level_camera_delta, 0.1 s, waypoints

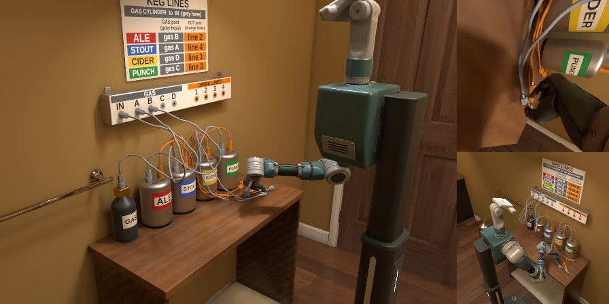R 146 680 1492, 60 66 44, -71 18 68, 12, tips 15 27 124, 16 66 126, 6 43 74, -10 41 66, -22 39 59. Base. Camera 727, 0 32 95, 100 -1 0

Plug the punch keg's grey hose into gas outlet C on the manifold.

R500500500500499502499t501501500i500499499m500500499r500500499l501500500 B500500500
